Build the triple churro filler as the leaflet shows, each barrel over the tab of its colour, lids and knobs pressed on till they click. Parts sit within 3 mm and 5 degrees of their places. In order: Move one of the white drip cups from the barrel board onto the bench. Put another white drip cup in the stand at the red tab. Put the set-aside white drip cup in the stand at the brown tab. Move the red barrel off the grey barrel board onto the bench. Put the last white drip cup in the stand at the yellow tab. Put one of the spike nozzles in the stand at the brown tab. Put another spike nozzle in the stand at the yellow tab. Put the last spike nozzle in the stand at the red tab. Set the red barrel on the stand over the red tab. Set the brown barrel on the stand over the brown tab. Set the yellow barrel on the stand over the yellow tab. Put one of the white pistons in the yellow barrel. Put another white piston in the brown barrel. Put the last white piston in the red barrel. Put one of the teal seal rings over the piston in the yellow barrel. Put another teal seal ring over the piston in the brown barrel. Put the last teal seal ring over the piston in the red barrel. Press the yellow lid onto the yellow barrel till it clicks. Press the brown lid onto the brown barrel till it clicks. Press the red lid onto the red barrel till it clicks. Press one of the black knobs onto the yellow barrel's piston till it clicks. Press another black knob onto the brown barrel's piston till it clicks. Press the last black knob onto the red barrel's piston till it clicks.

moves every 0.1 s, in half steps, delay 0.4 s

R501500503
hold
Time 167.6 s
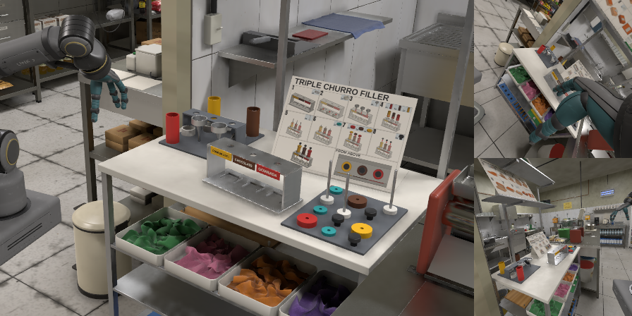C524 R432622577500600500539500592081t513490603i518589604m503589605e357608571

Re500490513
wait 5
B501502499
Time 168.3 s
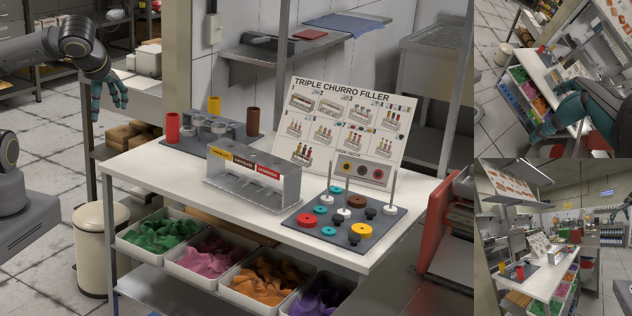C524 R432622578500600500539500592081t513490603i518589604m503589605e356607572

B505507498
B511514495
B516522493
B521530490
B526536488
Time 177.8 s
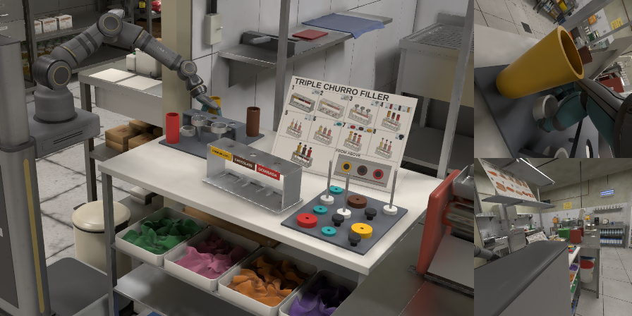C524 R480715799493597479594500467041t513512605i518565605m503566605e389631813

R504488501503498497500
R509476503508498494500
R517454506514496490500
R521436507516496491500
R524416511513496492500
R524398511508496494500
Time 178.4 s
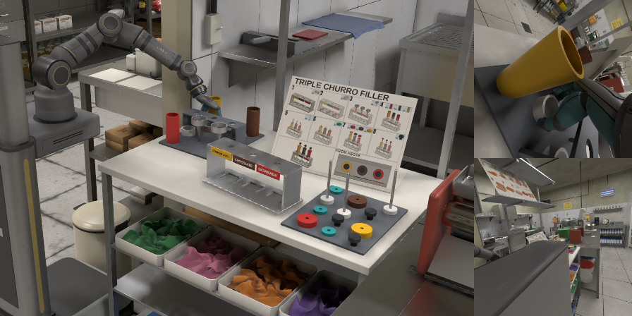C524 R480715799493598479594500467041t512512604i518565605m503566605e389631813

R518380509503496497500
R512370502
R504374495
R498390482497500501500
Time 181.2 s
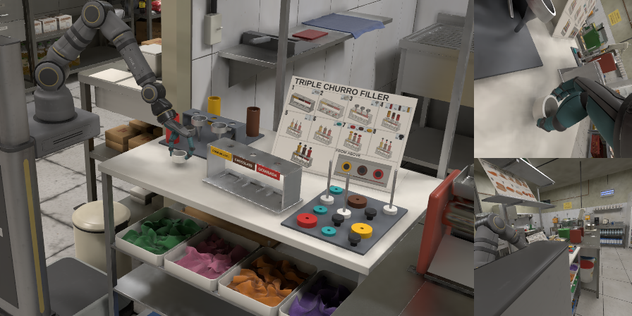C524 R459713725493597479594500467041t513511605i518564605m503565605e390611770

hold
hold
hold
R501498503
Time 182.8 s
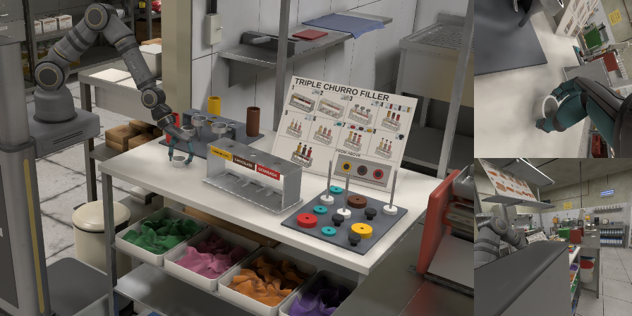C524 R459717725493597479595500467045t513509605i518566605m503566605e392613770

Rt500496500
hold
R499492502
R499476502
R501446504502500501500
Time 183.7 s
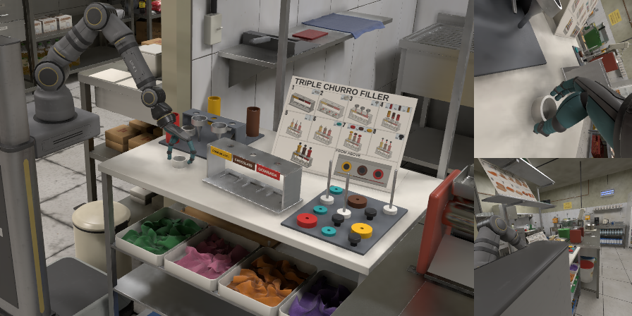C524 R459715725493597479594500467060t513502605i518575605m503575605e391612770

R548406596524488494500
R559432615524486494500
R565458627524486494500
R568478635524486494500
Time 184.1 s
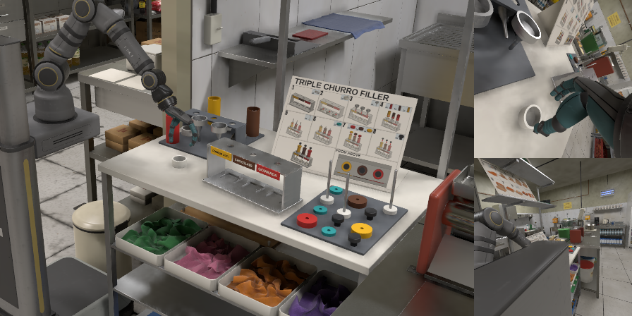C524 R461699729495599484595500470060t513502605i518575605m503575605e383606769

R569490639525488494500
R569496639525488496500
R569498639525488496500
R568500637523488495500
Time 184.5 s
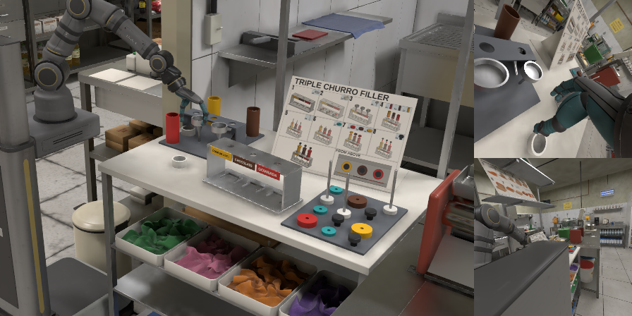C524 R468689743499600494597500476060t513502605i518575605m503575605e378603770

R567500639523488495500
R570500638523488495500
R570502638525488496500
R567502632523488495500
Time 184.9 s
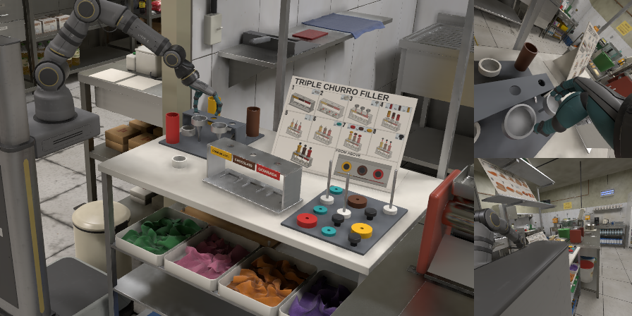C524 R480688767501600508598501483060t513502605i518575605m503575605e383606772

R562504624523490495500
R549510600518490496500
R535518570514494497500
R520520539509496499500
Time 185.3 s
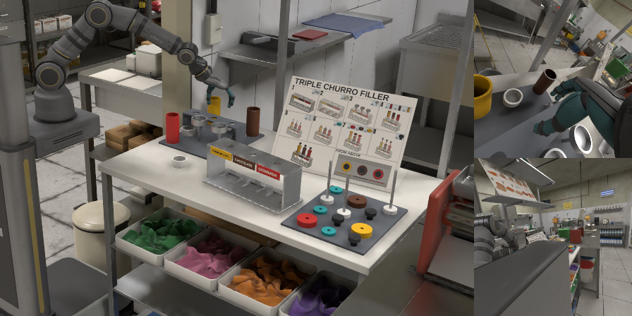C524 R490688788502598520599501489060t513502605i518575605m503575605e390611776

hold
hold
hold
hold
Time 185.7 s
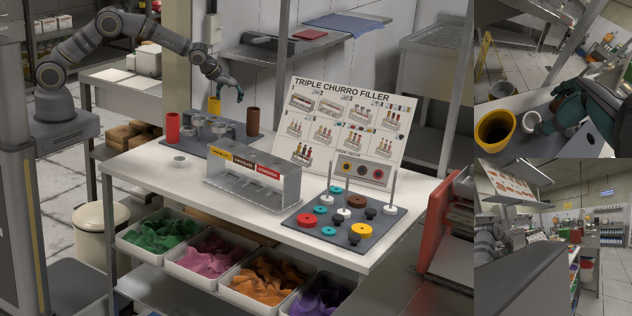C524 R497690803502596529600500494060t513502605i518575605m503575605e396618779

hold
hold
hold
R500514500
R500532500
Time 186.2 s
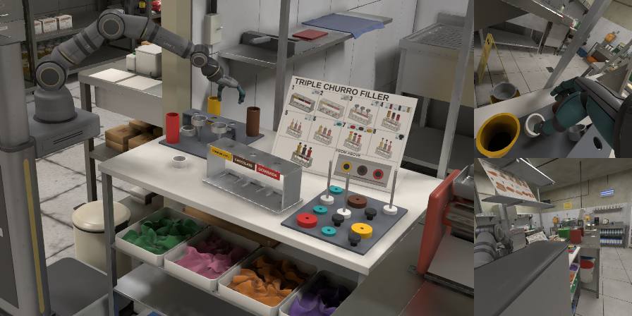C524 R498691805502595531600500494060t513502605i518575605m503575605e398620779

R498560499
R500582500
R498592499
R500590500
R500576500
R500562500t500502500i500497500m500497500
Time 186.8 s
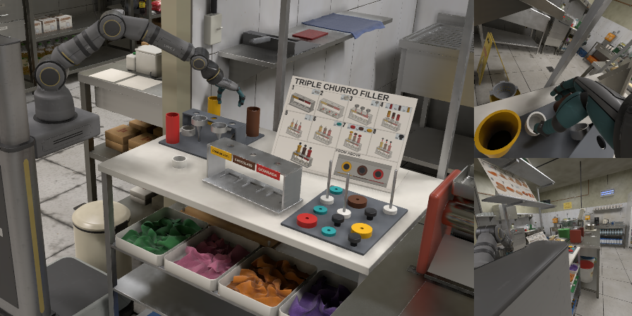C524 R498695805501595530600500494060t513502605i518575605m503575605e399621779

R500546500t500508500i500491500m500492500
R500536500t500511500i500488500m500488500
R499524502t500511500i500489500m500489500
Rt500505500i500498500m500495500
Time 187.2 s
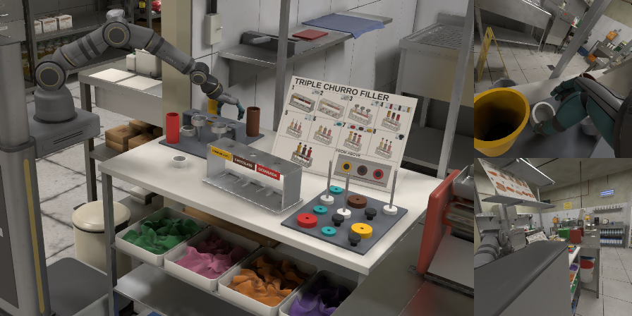C524 R498708804501595530600500494060t513502605i518575605m503575605e403627778

Rt500502500i500498500m501500500
Rt500510499i500494499m500498499
Rt500517497i500488498m500495498
Rt501519497i499487498m500494499
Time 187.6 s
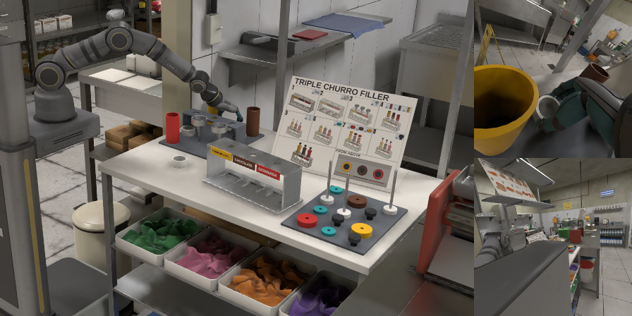C524 R498714804502595531600500494044t513510605i518567605m503566605e405630777

Rt501520496i499485497m500492498
hold
hold
R500486500
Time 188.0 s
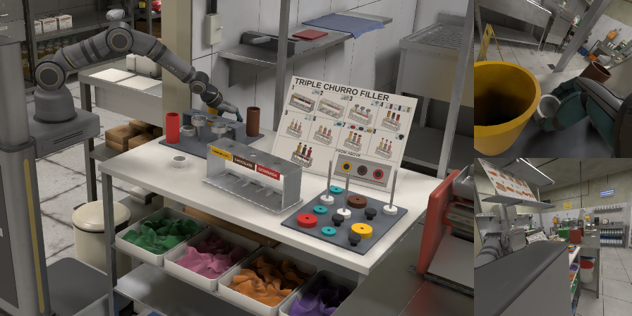C524 R498715804502595531600500494041t513511605i517565605m503564605e405630777

R500466500
R500434500
R500406500
R499392502
R499390497500502500500
R497404486500506500500
R493420466500514500500
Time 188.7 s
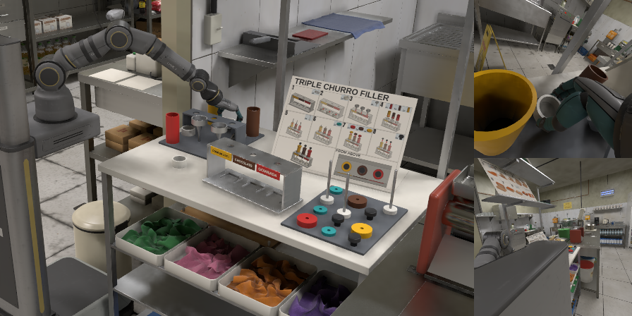C524 R498712804502595531600500494041t513511604i517565605m503564605e404629778

R488434432500522500500
R483442400500532500500
R478444377500538500500
R476446366500540500500t500520497i500486498m501493499
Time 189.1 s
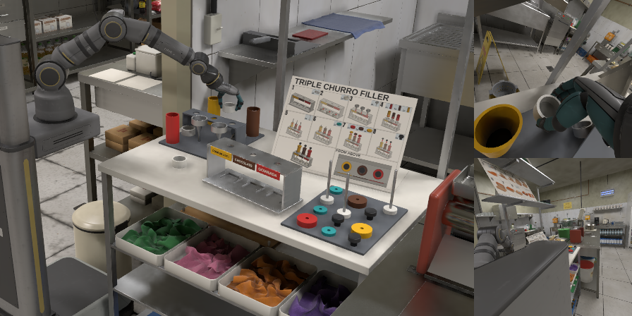C524 R498696804502595531600500493041t513511604i517565605m503564605e399621779

R475446362500542500500
R476446360500542500500
R475444362500542500500
R476446364499542502500
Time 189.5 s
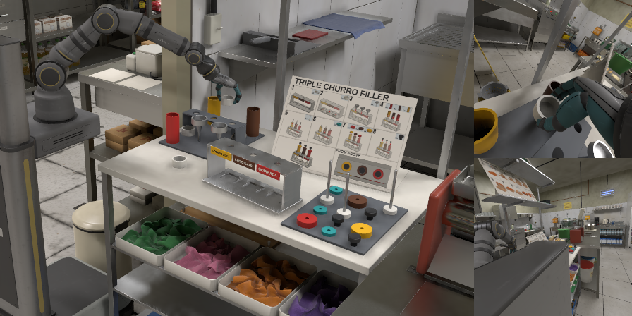C524 R496686792507595530598500480041t513511604i517565605m503564605e393615777

R476450370499540502500
R480454384499536502500
R483464411500528500500
R489474436498520499500
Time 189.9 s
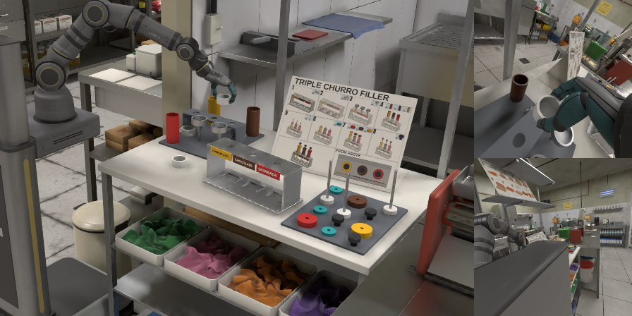C524 R493678771513595528591500459041t512510604i518564605m504564605e388610775

R494484464
hold
hold
Rt503521496
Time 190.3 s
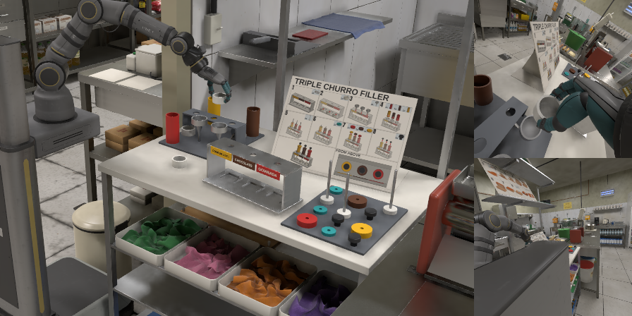C524 R490671752518595526581500442041t512510604i518564605m504564605e385608773

hold
hold
B497500500
B489500500
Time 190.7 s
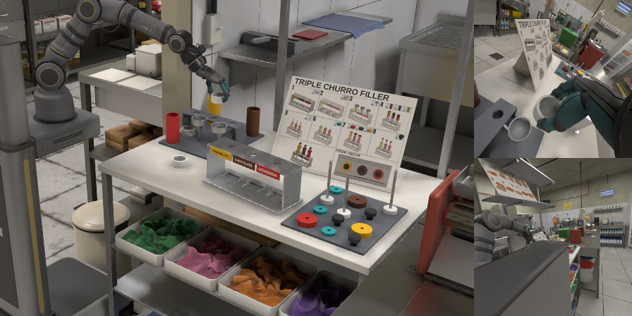C524 R489669748519595524579500438041t512510604i518564605m504564605e385607773

B476500500
B462500500
B451500500
B442500500
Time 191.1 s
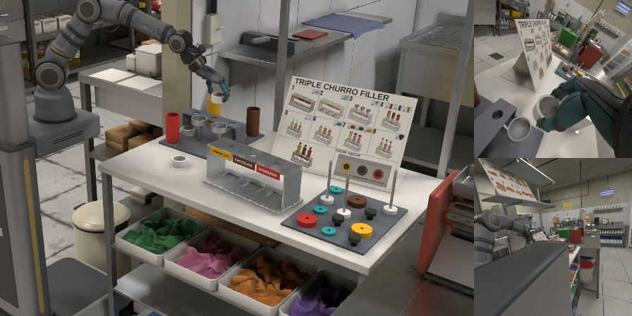C524 R489669747519595524579500438041t513511604i518565606m504564605e385607772

B436499500
B432499500
B432500499
B434500499
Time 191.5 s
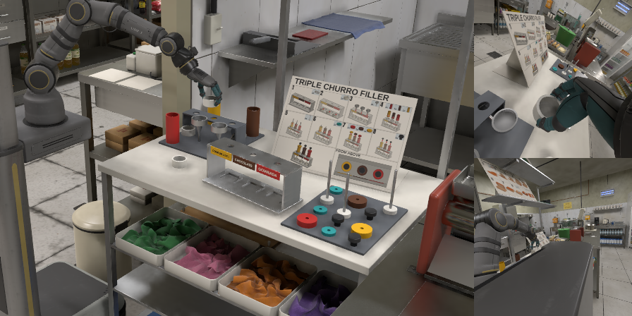C524 R481669737519595524579500438041t513511604i518565606m504564605e377607762

B440500500
B448500500
B458500500
B470500500
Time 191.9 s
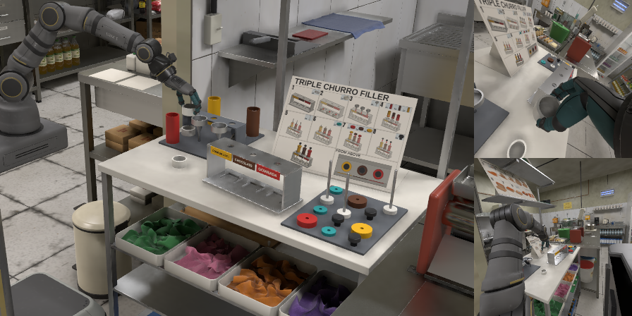C524 R466669714519595524578500438041t513511604i518565606m504564605e361607740

B484500500
B495497500
B501488500
B501477500
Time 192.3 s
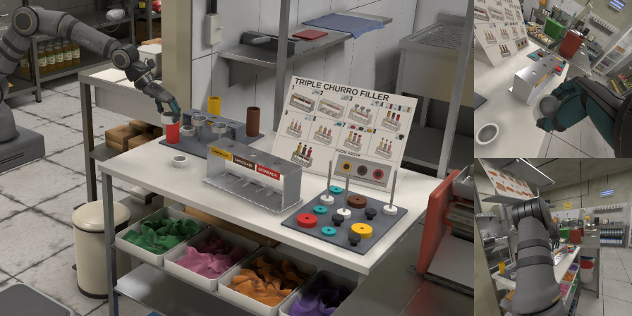C524 R452669696519595524578500438041t513511604i518565606m504564605e349607722

B501465500
B500455500
B501446500
B500439499
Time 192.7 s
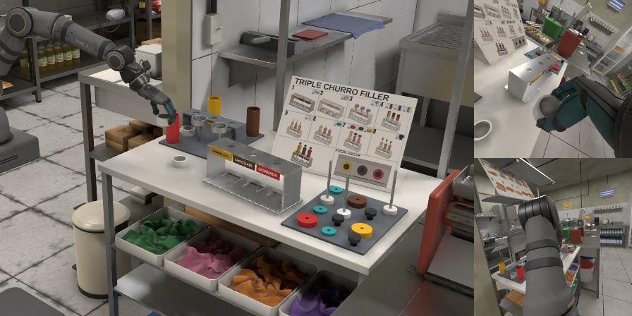C524 R451669693519595524579499438041t513511604i518565606m504564605e348607718

B501433499
B500430500
B501428500
B500429500
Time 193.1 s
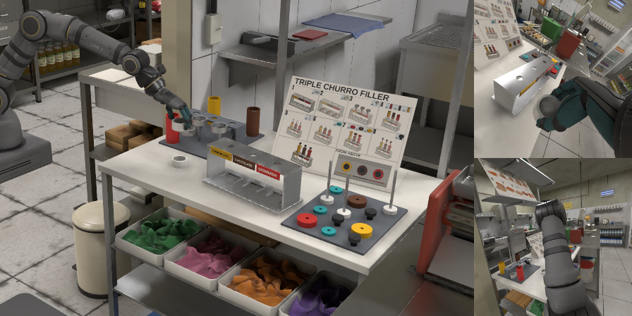C524 R465669683519595524578499438041t513511604i518565606m504564605e361607708

B501432500
B500437500
B500444500
B500453500
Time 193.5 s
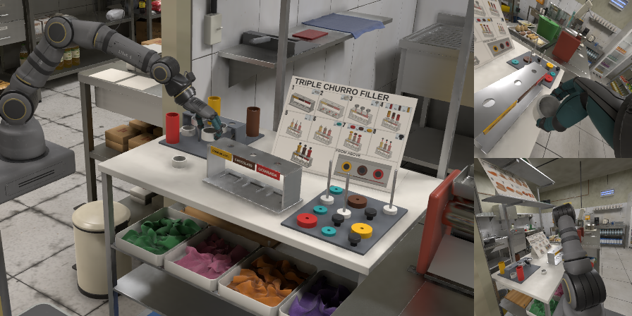C524 R488669666519595524578500438041t513511604i518565606m504564605e384607692

B501464500
R497498503500500500500 B500475499
B500486500
hold
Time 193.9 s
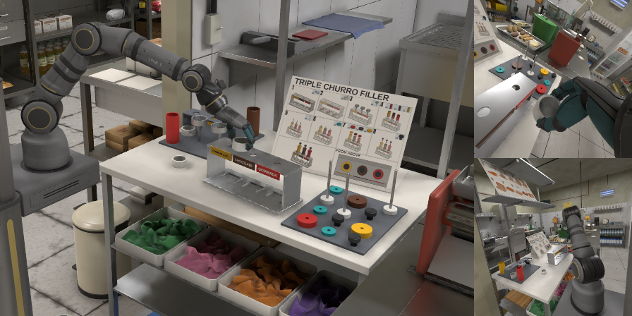C524 R510669651519595524578500438041t513511604i518565606m504564605e405607677

hold
hold
hold
hold
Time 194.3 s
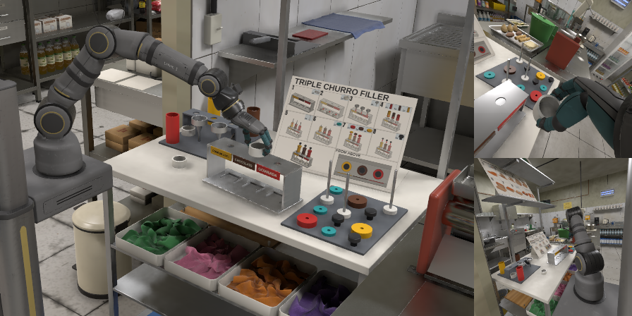C524 R519669644519595524578500438041t513511604i518565606m504564605e414607670

R499504502
R499514502e500516500
R499530502e500532500
R502550501e500550500
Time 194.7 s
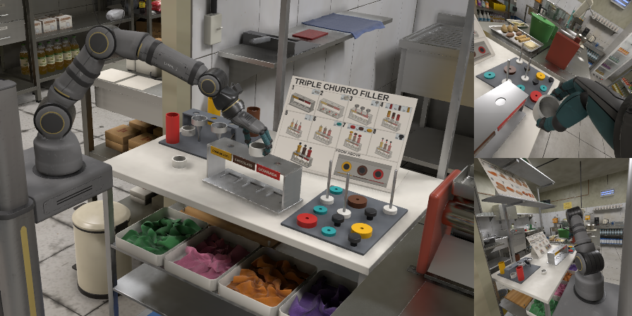C524 R519669644519595524578500438041t513511604i518565606m504564605e414607670

R502566501e503558499
R502570501e503560499
R500566500e502560501
R499560502e500560500
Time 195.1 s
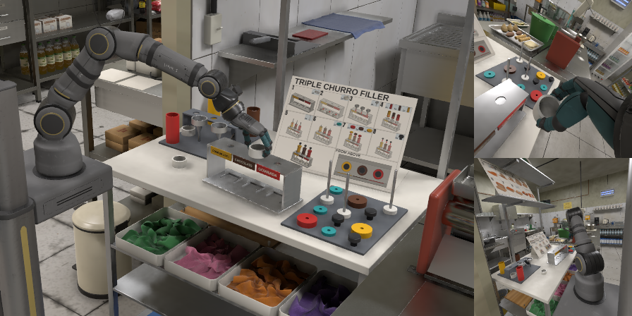C524 R518671644519595524578500438041t513511604i518565606m504564605e414609670

R499560502e500560500
R499558502e500560500
R500560500e500560500
R500558500e500560500
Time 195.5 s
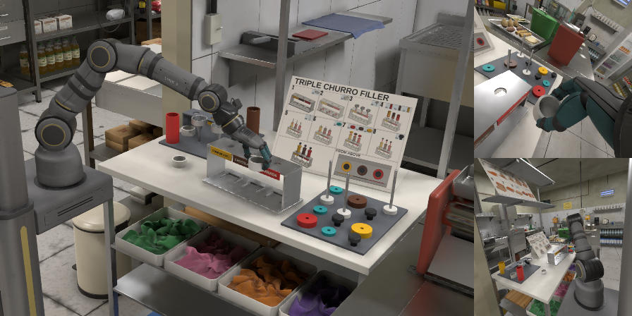C524 R519681644519595524578500438041t513511604i518565606m504564605e415618670

R499556502e500560500
R499546502e497558501
R499532502e497546501
Re498528499
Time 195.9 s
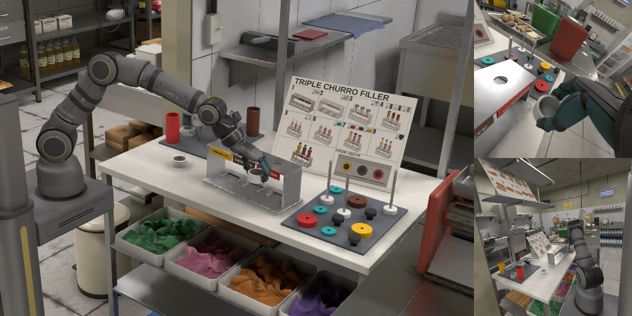C524 R519690644519595524578500438041t513511604i518565606m504564605e415627670

R502506501
hold
Rt502520497m499493498
hold
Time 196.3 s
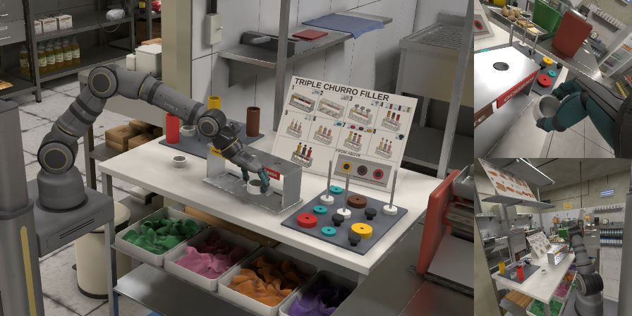C524 R518698644519595524578500438041t513511604i518565606m504564605e414635670

hold
R499488502
R499478502500502500500
R501490509500506500500
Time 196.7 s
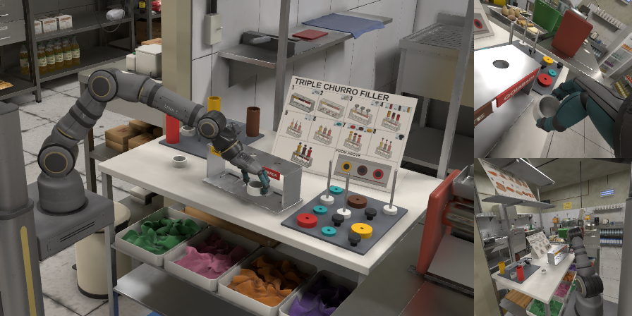C524 R519699644519595524578500438041t513511604i518565606m503564605e414637670

R504516518500510500500
R514554533500512500500
R523578542500514500500
R526578541500512500500
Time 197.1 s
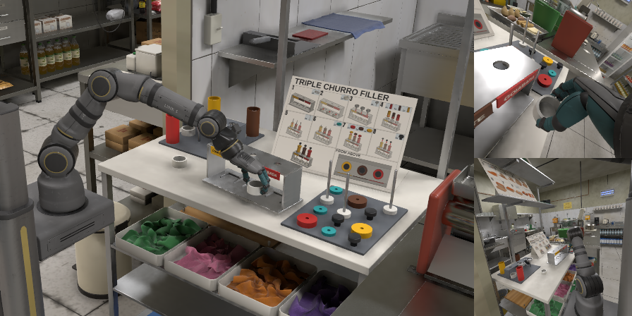C524 R519697644519595524578500438041t514510605i518565606m503563605e414637670

R522562533500510500500
R514538520
hold
hold
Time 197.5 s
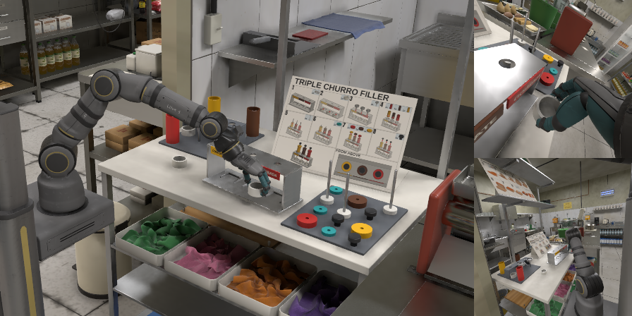C524 R519701647520595523575500434041t514510605i518565606m503563605e416638673

hold
hold
hold
hold
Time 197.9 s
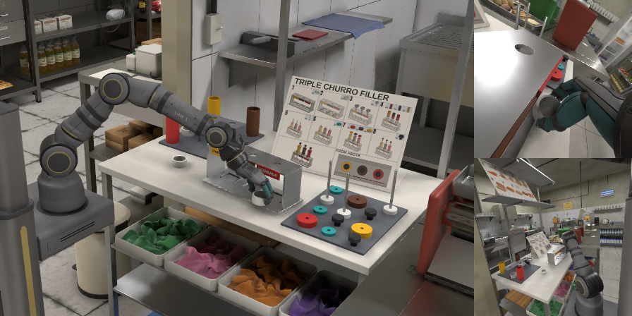C524 R523710652521595522572500430041t514510605i518565606m503563605e420642677

R509504512
R518510521t500520496i500487497
R520518526
R517522523t500516498i500490498m500495499
Rt501505500i500497500m500498500
R506510508t501500500i500501500m500501500
